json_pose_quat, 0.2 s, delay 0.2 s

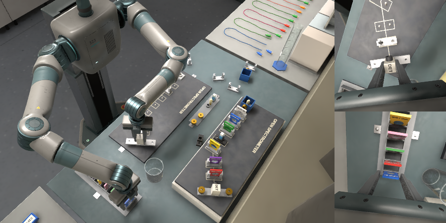R 687 -455 44, 0 0 -100, 0 100 0, 67. L 535 -208 60, -1 0 -100, 82 57 0, 32. Base. Camera 1043 -646 1243, -35 45 -82, 78 62 0
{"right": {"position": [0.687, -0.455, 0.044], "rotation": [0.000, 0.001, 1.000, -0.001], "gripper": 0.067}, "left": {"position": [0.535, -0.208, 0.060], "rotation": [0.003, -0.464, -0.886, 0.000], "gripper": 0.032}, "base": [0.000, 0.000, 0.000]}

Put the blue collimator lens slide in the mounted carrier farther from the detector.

{"right": {"rotation": [0.000, 0.001, 1.000, -0.002]}, "left": {"position": [0.534, -0.208, 0.059], "gripper": 0.024}}
